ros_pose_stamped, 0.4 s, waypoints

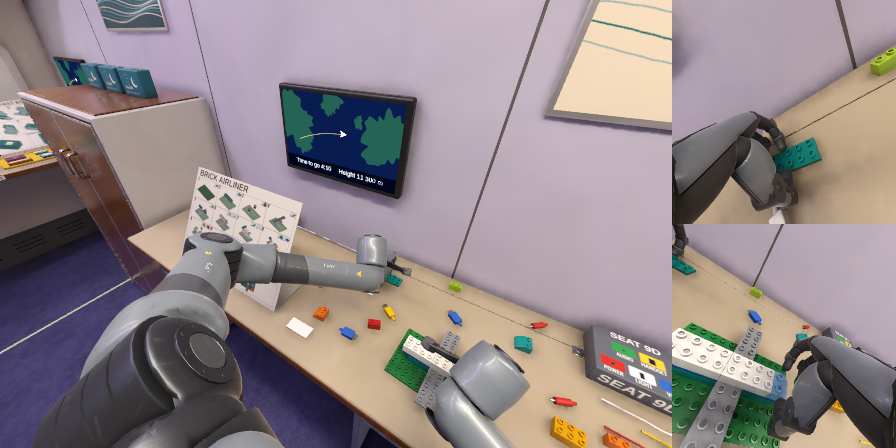R 494 53 826, 1 0 -100, 100 -10 1, 25, tips 17 18 107, 27 75 109, 6 44 75, -13 40 66. L 640 378 780, 6 1 -100, -93 -37 -6, 15, tips 17 -24 107, 26 -66 109, 6 -44 70, -13 -40 63. Base. Head 45 35. Camera 112 62 1394, 58 58 -57, 71 -71 0
right_pose: {position: {x: 0.4939, y: 0.0528, z: 0.8262}, orientation: {x: 0.741, y: 0.672, z: 0.004, w: 0.003}}
right_gripper: {position: 0.0253}
right_thumb: {thumb_x: 0.0172, thumb_y: 0.0176, thumb_z: 0.1072}
right_index: {index_x: 0.0266, index_y: 0.0751, index_z: 0.1088}
right_middle: {middle_x: 0.0056, middle_y: 0.0438, middle_z: 0.0749}
right_ring: {ring_x: -0.0131, ring_y: 0.0404, ring_z: 0.0665}
left_pose: {position: {x: 0.6397, y: 0.3782, z: 0.7800}, orientation: {x: -0.827, y: 0.561, z: -0.022, w: 0.021}}
left_gripper: {position: 0.0146}
left_thumb: {thumb_x: 0.0174, thumb_y: -0.0241, thumb_z: 0.1074}
left_index: {index_x: 0.0257, index_y: -0.0663, index_z: 0.1091}
left_middle: {middle_x: 0.0056, middle_y: -0.0441, middle_z: 0.0704}
left_ring: {ring_x: -0.0132, ring_y: -0.0405, ring_z: 0.0629}
base: {forward: 0.0000, left: 0.0000, turn_left: 0.000}
head: {pan: 0.785, tilt: 0.611}

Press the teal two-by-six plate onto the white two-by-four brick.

right_pose: {position: {x: 0.5010, y: -0.0029, z: 0.8887}, orientation: {x: 0.714, y: 0.700, z: 0.001, w: 0.004}}
right_gripper: {position: 0.0259}
right_thumb: {thumb_x: 0.0170, thumb_y: 0.0179, thumb_z: 0.1069}
right_index: {index_x: 0.0270, index_y: 0.0751, index_z: 0.1088}
right_middle: {middle_x: 0.0056, middle_y: 0.0439, middle_z: 0.0751}
right_ring: {ring_x: -0.0132, ring_y: 0.0404, ring_z: 0.0666}
left_pose: {position: {x: 0.6394, y: 0.3789, z: 0.7806}, orientation: {x: -0.828, y: 0.560, z: -0.022, w: 0.021}}
left_gripper: {position: 0.0000}
left_thumb: {thumb_x: 0.0173, thumb_y: -0.0284, thumb_z: 0.1064}
left_index: {index_x: 0.0247, index_y: -0.0591, index_z: 0.1070}
left_middle: {middle_x: 0.0056, middle_y: -0.0441, middle_z: 0.0661}
left_ring: {ring_x: -0.0132, ring_y: -0.0410, ring_z: 0.0586}
base: {forward: 0.0001, left: 0.0000, turn_left: 0.000}
